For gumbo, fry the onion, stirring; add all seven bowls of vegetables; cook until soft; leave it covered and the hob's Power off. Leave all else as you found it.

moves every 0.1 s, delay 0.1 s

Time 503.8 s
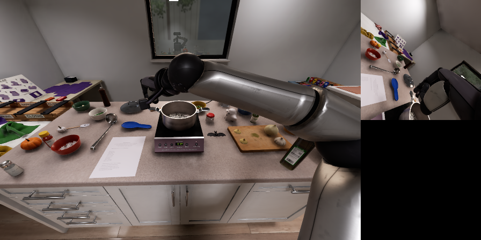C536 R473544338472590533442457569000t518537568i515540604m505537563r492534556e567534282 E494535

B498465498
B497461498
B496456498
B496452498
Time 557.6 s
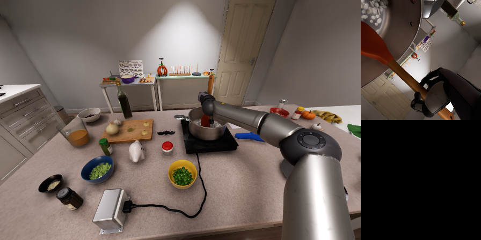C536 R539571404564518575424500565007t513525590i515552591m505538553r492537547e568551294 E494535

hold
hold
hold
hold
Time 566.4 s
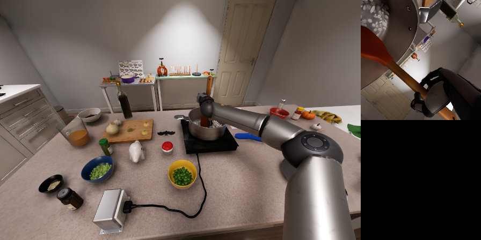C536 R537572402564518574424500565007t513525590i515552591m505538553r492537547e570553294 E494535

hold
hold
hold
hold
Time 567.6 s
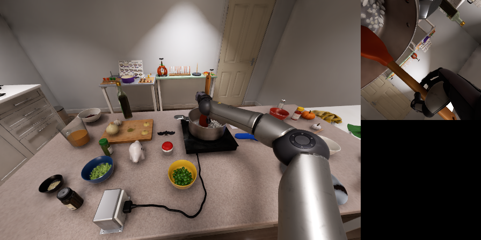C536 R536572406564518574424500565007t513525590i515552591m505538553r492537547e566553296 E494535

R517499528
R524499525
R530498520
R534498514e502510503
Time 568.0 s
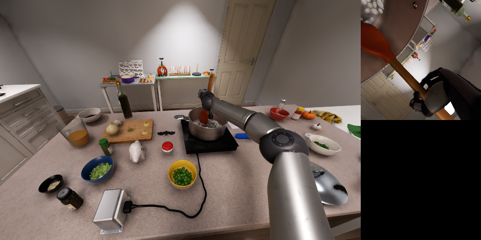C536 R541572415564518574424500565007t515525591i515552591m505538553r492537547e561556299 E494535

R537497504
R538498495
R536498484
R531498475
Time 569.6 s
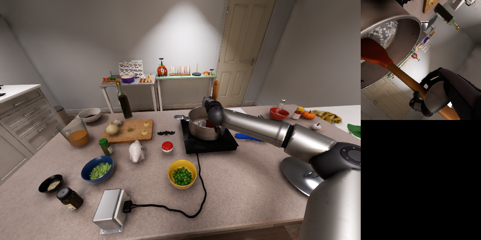C536 R541571390564518575424500565007t516525591i515552591m505538553r492537547e581554286 E494535

R466499526
R473499534
R484499540
R494499544t501523486
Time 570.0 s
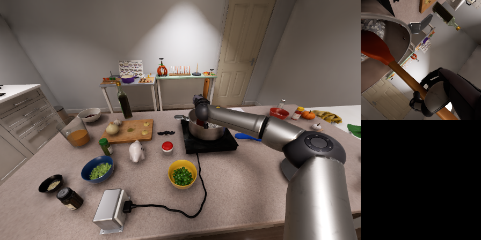C536 R531572398564518574424500565007t516525591i515552591m505538553r492537547e570552293 E494535

R506499545e469514519
R516498545e473518517
R526498540e479517514
R534498534
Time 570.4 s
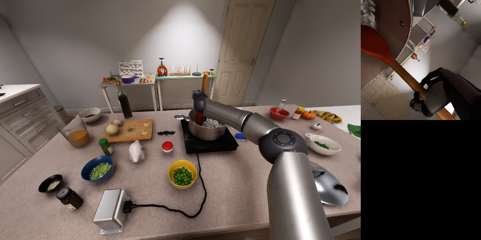C536 R532572412564518574424500566007t515525591i515552591m505538553r492537547e560555299 E494535

R541498523
R544498513
R543498501
R540498491
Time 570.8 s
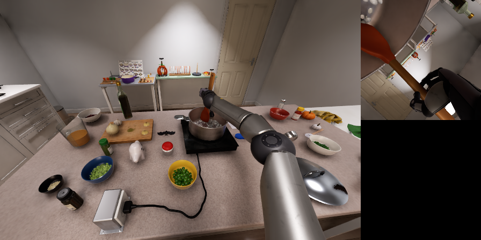C536 R545572420564518574424500565007t515525591i515552591m505538553r492537547e557559301 E494535

R534498481
R527498473
R517498467
R508498464
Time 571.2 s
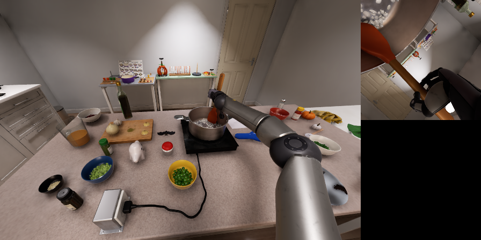C536 R555572415564518575424500565007t515525590i515552591m505538553r492537547e567558297 E494535

R498498463e533499478
R490498464
R483499467
R479498472
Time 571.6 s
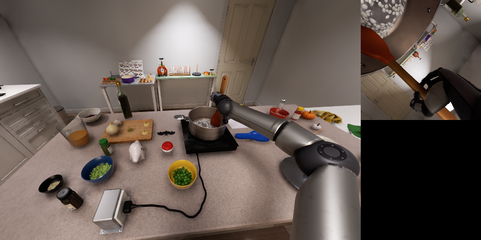C536 R556572405564518575424500565007t515525591i515552591m505538553r492537547e578557291 E494535

R475499478
R473499485
R473499492
R474499498
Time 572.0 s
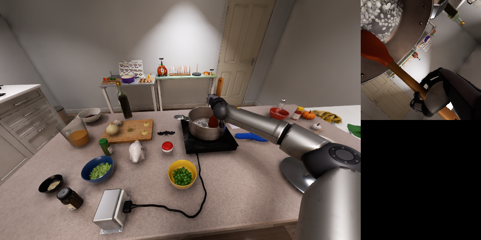C536 R548572398564518575424500565007t514525590i515552591m505538553r492537547e580556289 E494535

R476499504
R480499508
R484499512
R488499514
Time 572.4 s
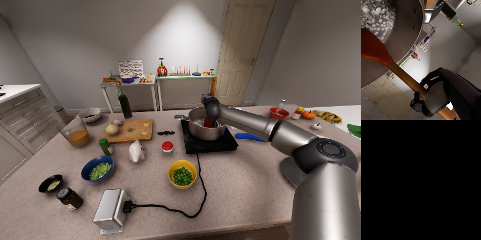C536 R542572399564518574424500565007t514525590i515552591m505538553r492537547e576555291 E494535

R493499516
R498499516
R502498516
R505499515
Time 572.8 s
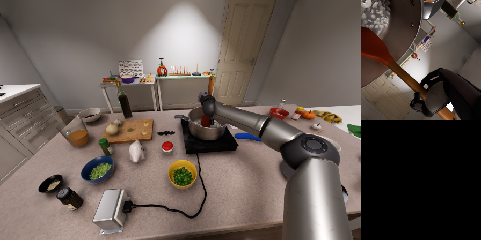C536 R540572404564518574424500565007t514525590i515552591m505538553r492537547e571555294 E494535

R507499513
R510499512
R511498509
R513498507
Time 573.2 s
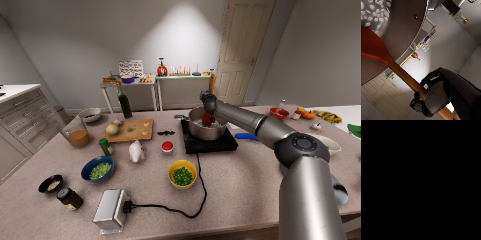C536 R542572408564518574424500565007t514525590i515552591m505538553r492537547e568556296 E494535

R514498504
R515498501
R515499498
R514499495
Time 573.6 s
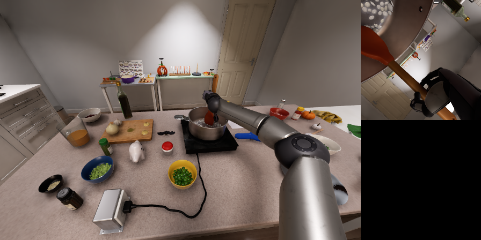C536 R546572410564518574424500565007t514525590i515552591m505538553r492537547e569557296 E494535

R513499491
R511498487
R508498483
R505498480e519502488
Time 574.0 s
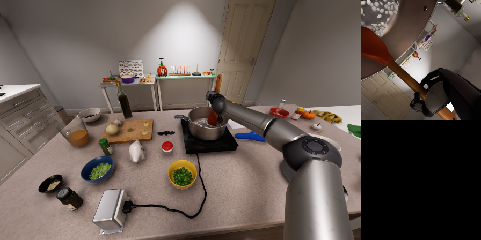C536 R551572408564518575424500565007t514525590i515552591m505538553r492537547e573557294 E494535

R500498478
R495498476
R489498476
R484499476
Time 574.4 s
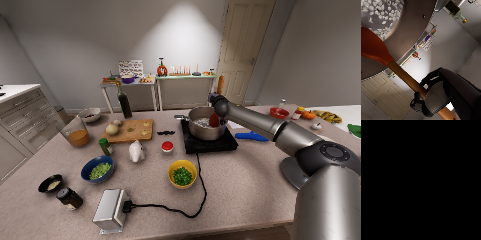C536 R552571402564518575424500565007t514525590i515552591m505538553r492537547e578557290 E494535

R479499479
R475499482
R470499488
R468499495
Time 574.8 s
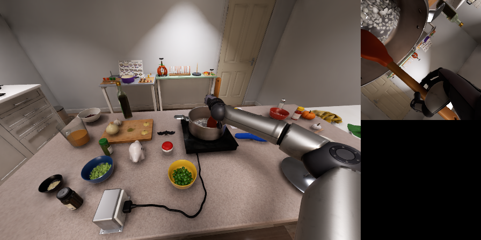C536 R545571396564518575424500565007t514525590i515552591m505538553r492537547e580556289 E494535

R467499503
R469499511
R473499519
R478499524
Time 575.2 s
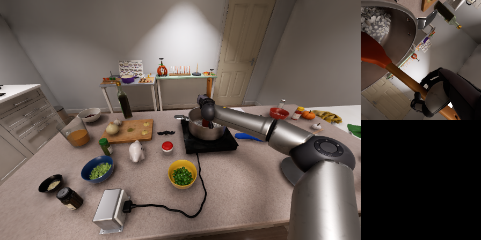C536 R536571397564518574424500565007t513525590i515552591m505538553r492537547e574554292 E494535

R485499520
hold
hold
hold
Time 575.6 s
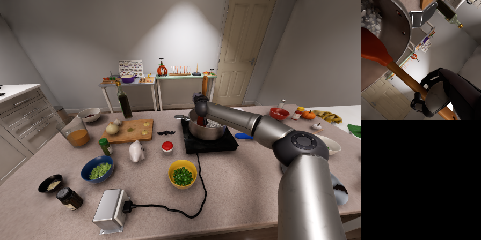C536 R532571403564518574424500565007t513525590i515552591m505538553r492537547e567554296 E494535

R499499499
hold
hold
hold
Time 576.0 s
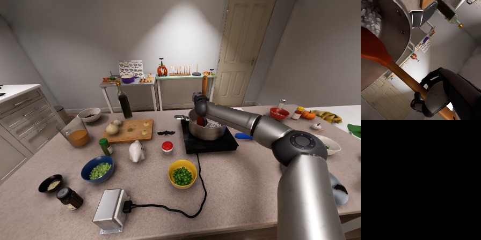C536 R532571403564518574424500565007t513525590i515552591m505538553r492537547e566554296 E494535

hold
hold
hold
R500498512
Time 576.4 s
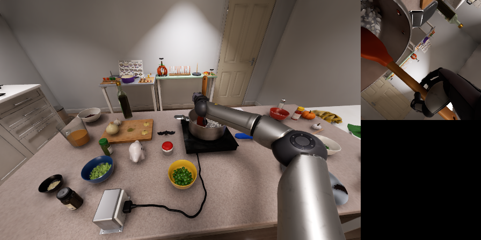C536 R532572403564518575424500565007t513525590i515552591m505538553r492537547e566554296 E494535

R503498525
R509499536
R516499539
R526499536e479516514
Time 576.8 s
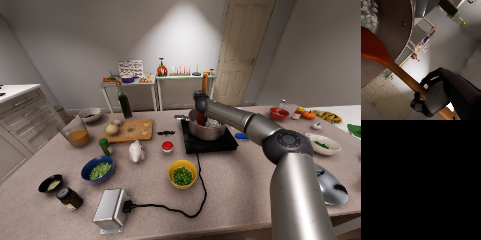C536 R533572411564518574424500565007t513525590i515552591m505538553r492537547e562556299 E494535

R534497531
R540497521
R544498511
R544498499
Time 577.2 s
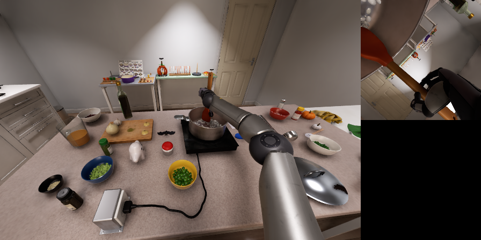C536 R544572420564518574424500565007t513525590i515552591m505538553r492537547e556560302 E494535

R543498488
R537498477
R531498468
R521499461e550497471
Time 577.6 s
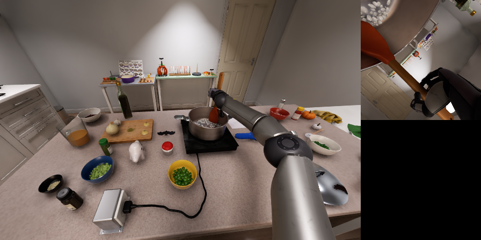C536 R555572418564518575424500565007t514525590i515552591m505538553r492537547e565560299 E494535

R511498455e547499470
R499498452e541500470
R488497451e534500472
R478498453
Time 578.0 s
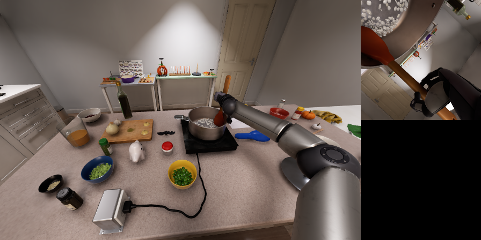C536 R560572404564518575424500565007t514525590i515552591m505538553r492537547e579559290 E494535

R469499458
R461499465
R456499474
R453499484
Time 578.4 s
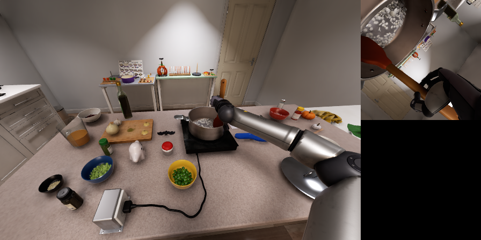C536 R551571392564518575424500565007t514525591i515552591m505538553r492537547e586558285 E494535

R452499494
R455500506
R460500517
R469500527
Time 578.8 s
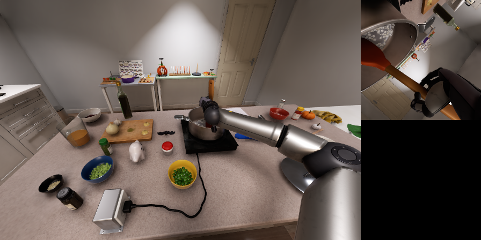C536 R539571390564518575424500565007t513525591i515552591m505538553r492537547e580556289 E494535

R477499535e465503523
R489499540e468507521
R499498542
R510499540t505523486
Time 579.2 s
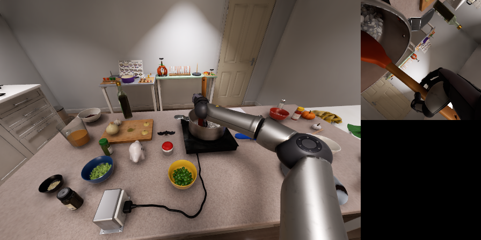C536 R531572401564518574424500565007t513525590i515552591m505538553r492537547e569556296 E494535

R519499536
R526498530
R531498523
R533498514
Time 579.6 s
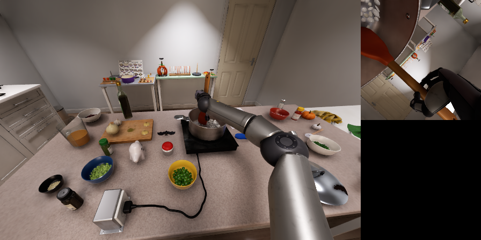C536 R536572412564518574424500565007t514525591i515552591m505538553r492537547e562558299 E494535

R533498506
R531498498
R527498491
R522498484
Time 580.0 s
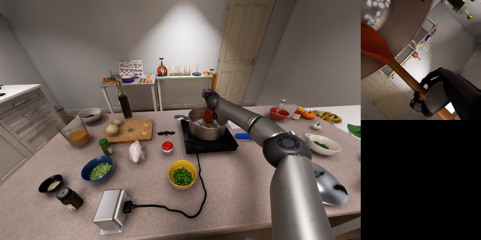C536 R547572415564518574424500565007t515525591i515552591m505538553r492537547e564559299 E494535

R517498479e528499485
R510498476e527501485
R504498475
R498499475
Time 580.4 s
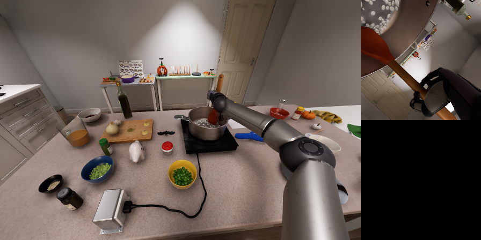C536 R552572411564518575424500565007t515525591i515552591m505538553r492537547e572559295 E494535

R493498476
R488499478
R485499481
R483499485
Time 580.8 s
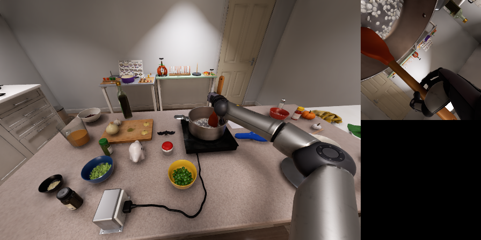C536 R551571403564518575424500565007t515525591i515552591m505538553r492537547e578558291 E494535

R482498489
R482499493
R482499497
R483499501
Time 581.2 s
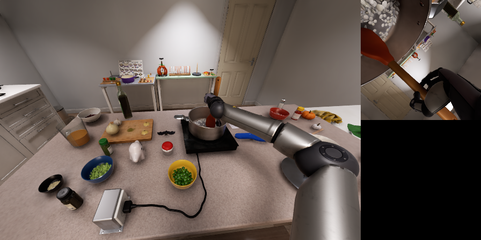C536 R546571400564518575424500565007t515525591i515552591m505538553r492537547e578558291 E494535

R485499504
R487499506
R489499508
R492498511
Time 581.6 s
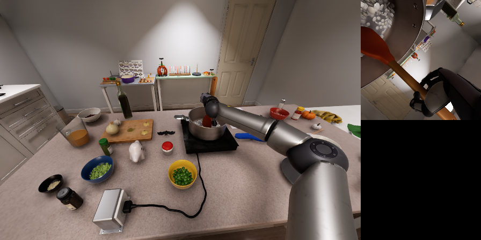C536 R542571401564518575424500565007t515525591i515552591m505538553r492537547e575557293 E494535

R494498513
R497499514
R500499515
R504499516
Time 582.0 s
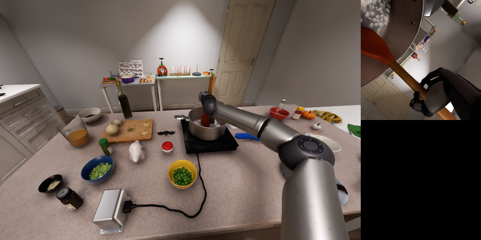C536 R540571405564518574424500565007t515525591i515552591m505538553r492537547e571557295 E494535

R508498516
R512498514
R515499512
R518499509
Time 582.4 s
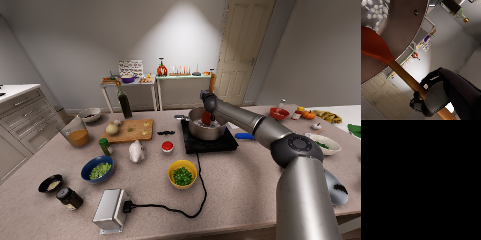C536 R543571411564518574424500565007t515525591i515552591m505538553r492537547e567558297 E494535

R521499505
R522498500
R523498494
R521498488e522503489
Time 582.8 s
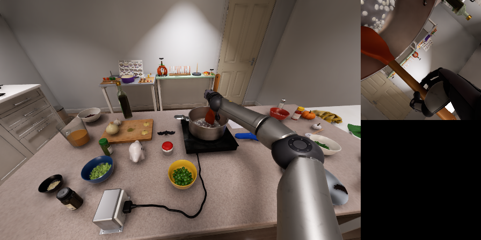C536 R550571413564518574424500565007t515525591i515552591m505538553r492537547e568559297 E494535

R518498482
R513498476
R508498470
R500498466
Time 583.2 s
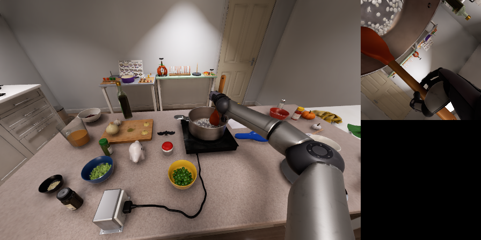C536 R555572407564518575424500565007t515525591i515552591m505538553r492537547e575559293 E494535

R492498464
R484499465
R476499467
R468499471
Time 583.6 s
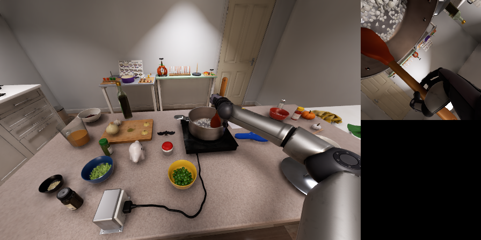C536 R553572397564518575424500565007t515525591i515552591m505538553r492537547e583559288 E494535

R462499477
R458499487
R456499496
R458499508e472497520
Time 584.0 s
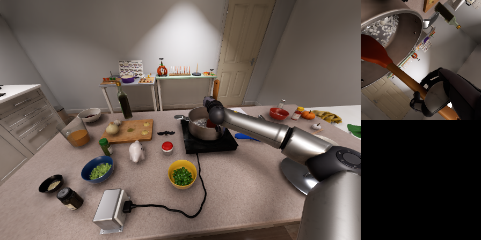C536 R542572391564518575424500565007t515525591i515552591m505538553r492537547e582557287 E494535

R462500519
R471500529
R479499535
R487499527
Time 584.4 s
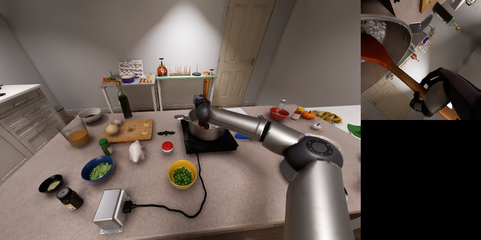C536 R531572397564518574424500565007t515525591i515552591m505538553r492537547e573556294 E494535

R493499516
hold
hold
hold
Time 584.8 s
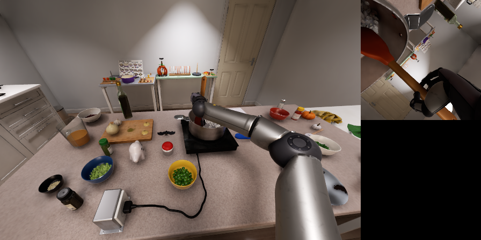C536 R529572402564518574424500565007t515525591i515552591m505538553r492537547e566557297 E494535

hold
hold
hold
hold
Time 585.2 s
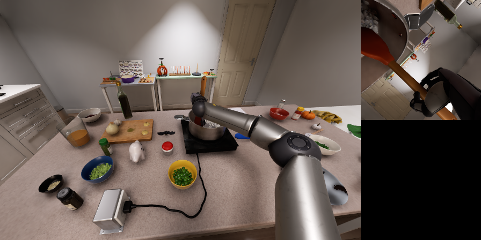C536 R529572403564518575424500565007t515525591i515552591m505538553r492537547e566557297 E494535

hold
hold
R502499485
R506498472
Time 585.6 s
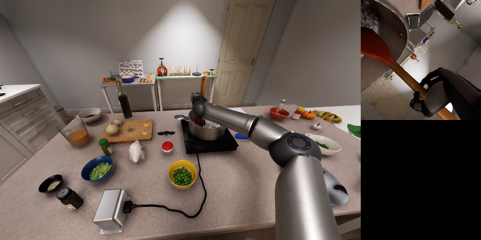C536 R529572403564518575424500565007t515525591i515552591m505538553r492537547e566557297 E494535

R514498463
R523498463
R531499470e537504476
R537499479e535508477
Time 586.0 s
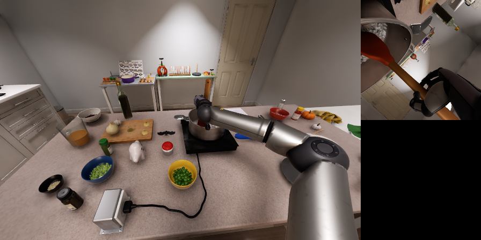C536 R534572393564518575424500565007t516525591i515552591m505538553r492537547e574556293 E494535

R542499490
R544499500
R544499511
R543499521t500523486
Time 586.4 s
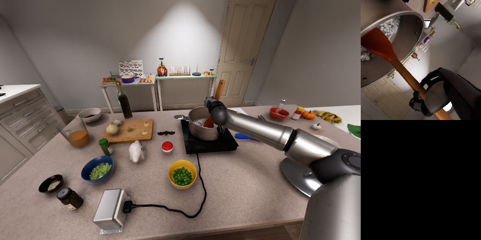C536 R547572390564518575424500565007t516525591i515552591m505538553r492537547e584558286 E494535

R537499531
R531499538
R521499543
R511498546500500499500
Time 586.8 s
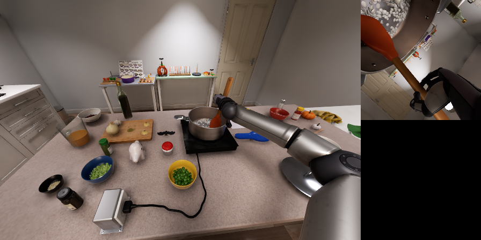C536 R559572400564518574424500565007t515525591i515552591m505538553r492537547e584559286 E494535

R499498545
R489498542
R477498535
R468498527
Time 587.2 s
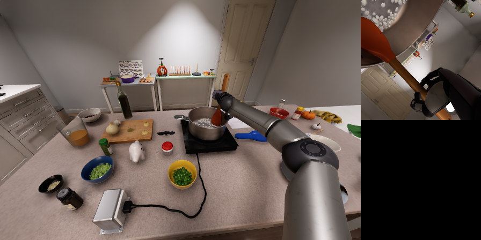C536 R560572412564518574424501565007t514525590i515552591m505538553r492537547e573559294 E494535

R461498516
R458498505
R458498494e487501505
R459498485
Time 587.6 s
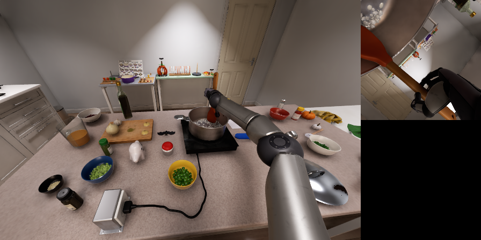C536 R548572419564518574424501565007t513525590i515552591m505538553r492537547e561560300 E494535

R464499477
R470498471
R478498466
R485498464
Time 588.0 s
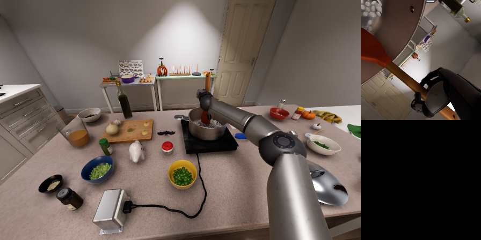C536 R538572413564518574424501565007t513525590i515552591m505538553r492537547e562559300 E494535

R494499465
R501499468
R508499472
R514499477
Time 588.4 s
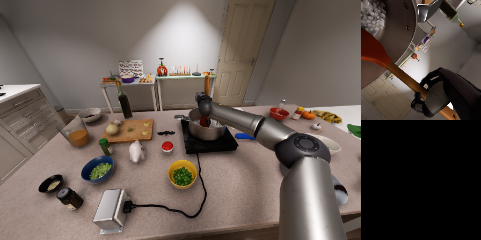C536 R536572404564517575424501565007t513525590i515552591m505538553r492537547e569556296 E494535

R518499483
R521499489
R521498496
R521498501
